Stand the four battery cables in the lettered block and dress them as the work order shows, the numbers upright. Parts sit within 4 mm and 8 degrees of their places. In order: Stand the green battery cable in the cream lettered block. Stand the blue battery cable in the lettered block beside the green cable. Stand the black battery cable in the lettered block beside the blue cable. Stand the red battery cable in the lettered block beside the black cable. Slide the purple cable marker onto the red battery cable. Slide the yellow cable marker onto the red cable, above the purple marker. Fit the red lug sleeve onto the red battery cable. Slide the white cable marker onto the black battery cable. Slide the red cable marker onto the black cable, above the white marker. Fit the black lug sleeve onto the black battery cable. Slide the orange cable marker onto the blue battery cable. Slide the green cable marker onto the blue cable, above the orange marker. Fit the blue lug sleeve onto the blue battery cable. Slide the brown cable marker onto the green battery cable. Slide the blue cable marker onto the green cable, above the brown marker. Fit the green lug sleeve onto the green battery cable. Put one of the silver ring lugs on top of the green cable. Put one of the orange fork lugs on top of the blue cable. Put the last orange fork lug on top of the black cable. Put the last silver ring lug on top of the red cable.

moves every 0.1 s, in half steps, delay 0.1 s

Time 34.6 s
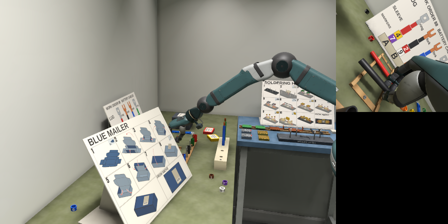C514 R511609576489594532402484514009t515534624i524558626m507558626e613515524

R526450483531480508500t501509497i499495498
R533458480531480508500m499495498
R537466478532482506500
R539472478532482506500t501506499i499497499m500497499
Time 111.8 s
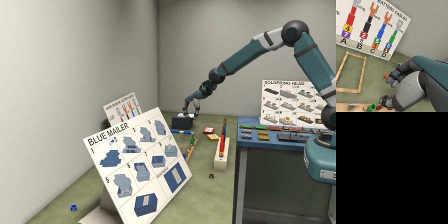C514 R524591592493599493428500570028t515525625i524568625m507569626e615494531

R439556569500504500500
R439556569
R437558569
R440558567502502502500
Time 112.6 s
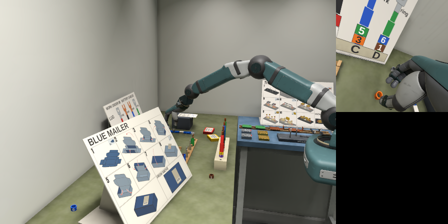C514 R504612613493599492431501572028t515525625i524568625m507569626e595525549

R498510504502500502500
hold
hold
R502512500
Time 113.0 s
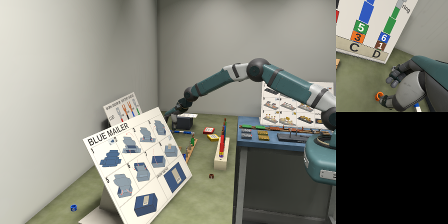C514 R504613614492599493431500572028t515525625i524568625m507569626e595526549

R502524500
R500536500
R498538500t500506500i500495500m500494500
R500534498
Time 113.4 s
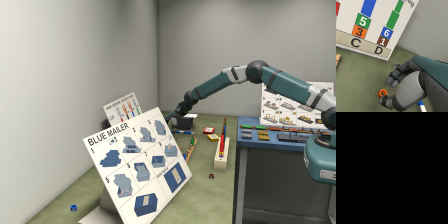C514 R504620614492599493431500572023t515528625i524566626m507566626e593530550

R500526498t500506500i500495500m500494500
R500512500t500505500i500494500m500494500
Rt500505500i500495500m500494500
R502502500t500505500i500494500m500494500
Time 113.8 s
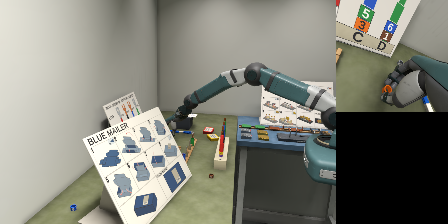C514 R504622614492599493431500572013t515532625i524560626m507560626e593531550

Rt500502499i500499499m500499499
Rt500507497i500497498m499498498
Rt501511496i499496498m499496497
Rt501513496i499495499m499495498
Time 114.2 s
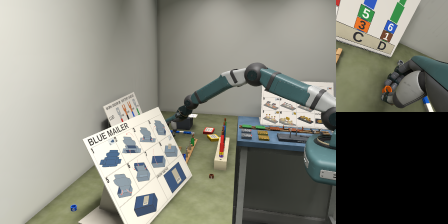C514 R504622614492599493431500572011t515533624i524560625m506559625e593531551

Ri499495499
R500498500t501511497i499494498
R500482500m500494498
R504460497
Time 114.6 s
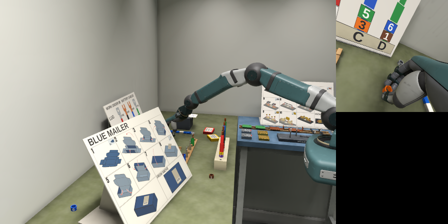C514 R504621614492599493431500572010t515534624i524559625m506559625e593530550

R516436488
R531422477
R546422465
R562432455
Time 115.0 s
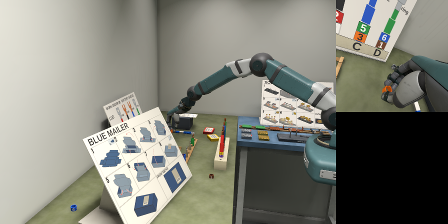C514 R512605608492599493431499572010t515534624i524559625m506559625e599516546

R571444448
R575454444
R577460443
R579464443498502498500
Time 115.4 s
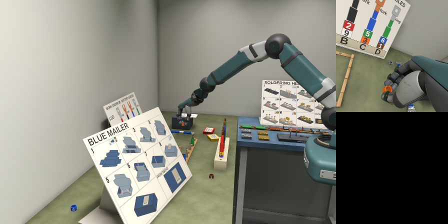C514 R525596598492599494431499572010t515534624i524559625m506559625e611499537

R581464443
R580464441
R580464441
R580464441
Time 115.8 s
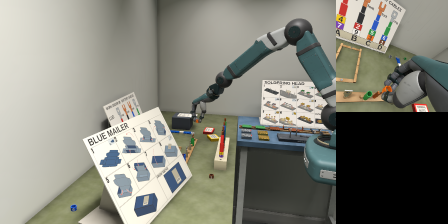C514 R544588584492599493431499573010t515534624i524559625m506559625e625487526

R580466441
R580466441498502498500
R577466443
R571472448
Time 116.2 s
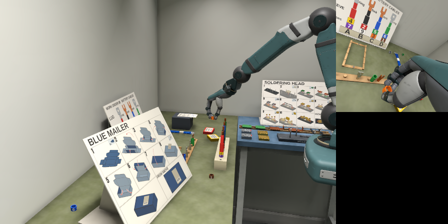C514 R561581572492599493432499573010t515534624i524559625m506559625e641479513

R551492462
R531510477
R513514491
hold
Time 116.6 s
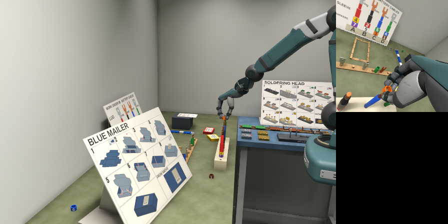C514 R566582568492599493432500573010t515534624i524559625m506559625e648478508

R500500500500500500500
hold
R500502500
R500508498
R500514498
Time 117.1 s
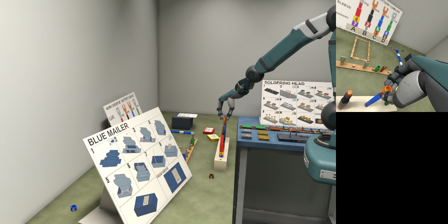C514 R567583568492599493432500573010t515534624i524559625m506559625e648478508

R498518500
R500522500
R500526500502498500500
R500530500
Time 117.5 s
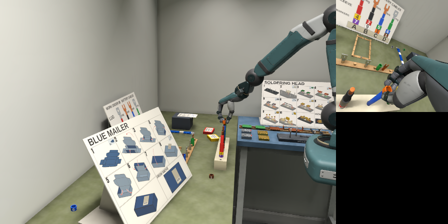C514 R566587568492599493432500573010t515534624i524559625m506559625e645478510

R500546500502498500500
R500560500502496500500
R500570500504496500500
R500570498504496500500t501508498i499496499m500496499
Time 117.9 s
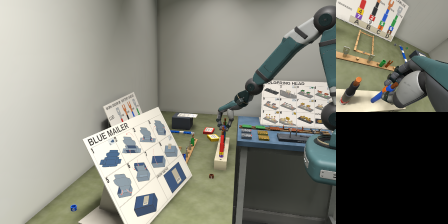C514 R566600568492600496430498571010t515534624i524559625m506559625e638480516

R500560500t500503499i500499499m500499499
R500544500t500499500i500501500m500501500
R500522500t500497500i500503500m500503500
R500506500t500495500i500505500m500505500
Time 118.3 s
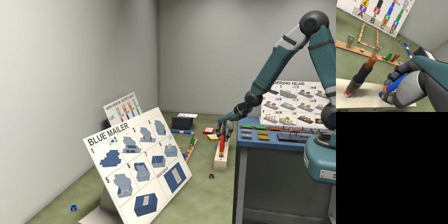C514 R566608568492600496429497571015t515531624i524561625m506561626e631483521

Rt500492500i500508500m500509500
Rt500494500i500506500m500507500
Rt500497500m500504500
R502502498
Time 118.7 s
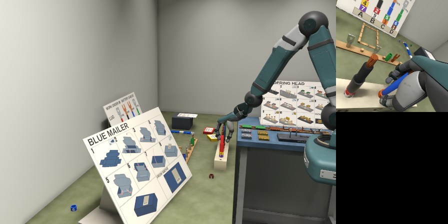C514 R566608568492600496429497571028t515525624i524568625m506569625e631483521

R502500498
R500482500
R500460500
R500432500
R500412500
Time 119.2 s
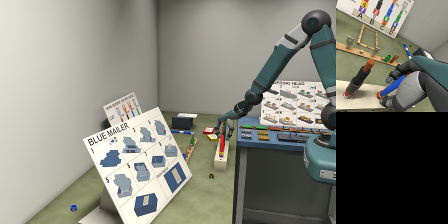C514 R566602568492600496429497571028t515525624i524568625m506569625e637481517

R500402500
R500404500
R500426500
R500448500
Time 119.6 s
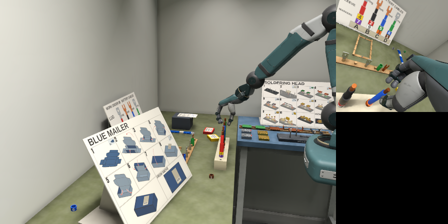C514 R566581568492600496429497571028t515525624i524568625m506569625e648478507

R500474500
hold
hold
hold
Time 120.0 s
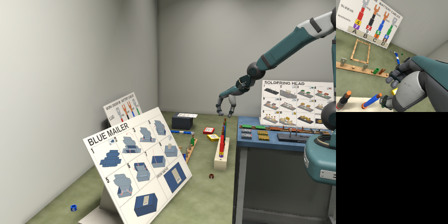C514 R567578568492600496429497571028t515525624i524568625m506569625e650478506

R500498500
R500490500e498490502
R500480500e498478502
R500468500e498466502
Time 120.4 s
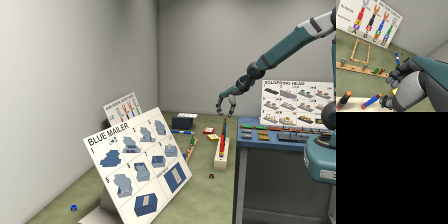C514 R566576568492600496429497571028t515525624i524568625m506569625e650475506

R500458500e500460500
R500446500e504456497
R500446500e504456497
R500452500e502456498
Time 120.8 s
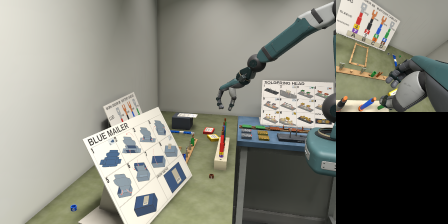C514 R566565568492600496429497571028t515525624i524568625m506569625e651467505

R500458500e498456502
R500458500e498456502
R500458500e498456502
R500456500e500456500
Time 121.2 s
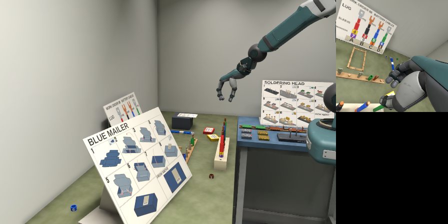C514 R566556568492600496429497571028t515525624i524568625m506569625e651457505

R500456500e500456500
R500456500e500456500
R500458500e500456500
R500458500e498458502
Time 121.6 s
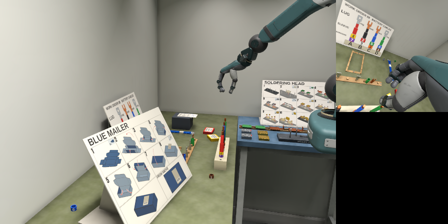C514 R566547568492600496429497571028t515525624i524568625m506569625e651448505

R500458500e500456500
R500456500e500456500
R500456500e500456500
R500456500e500456500
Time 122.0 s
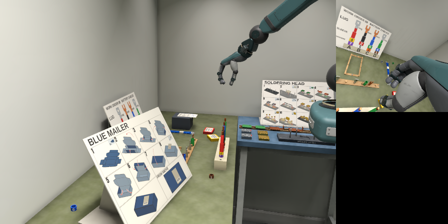C514 R566539568492600496429497571028t515525624i524568625m506569625e651439505

R500462500e498456504
R500472500e493460505
R500484500e496476503
hold
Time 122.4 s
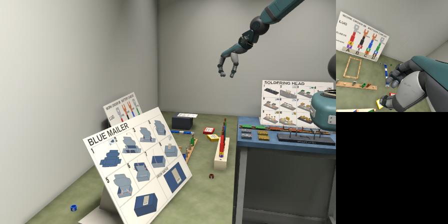C514 R566532568492600496429497571028t515525624i524568625m506569625e650431506

hold
hold
B506500500
B517500500
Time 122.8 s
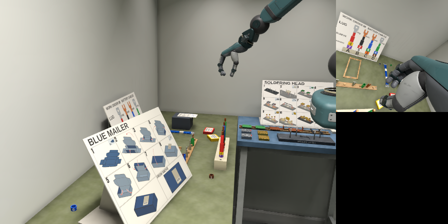C514 R566531568492600496429497571028t515525624i524568625m506569625e650431506

B531500501
B544500501
R496502503 B554500501
B560500501
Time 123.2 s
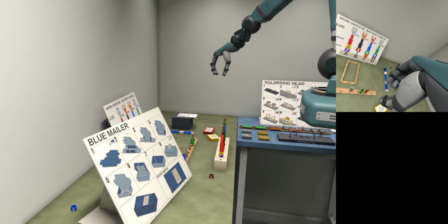C514 R553531573492600496429497571028t515525624i524568625m506569625e634431513

B564500501
B564500501
B561500501
B555500501
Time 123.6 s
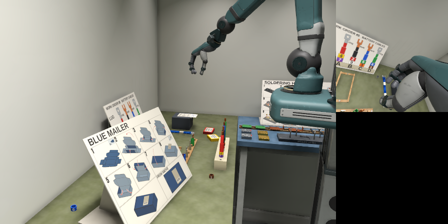C514 R529532584493600496429497571028t515525624i524568625m506569625e610431524

B547500500
B535500500
B522500500
hold
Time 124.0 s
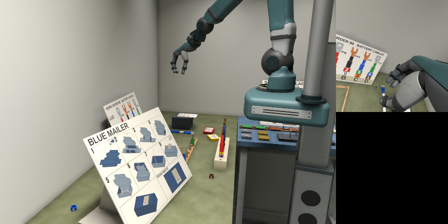C514 R512532592493600496429498571028t515525624i524568625m506569625e596431530

hold
hold
hold
hold
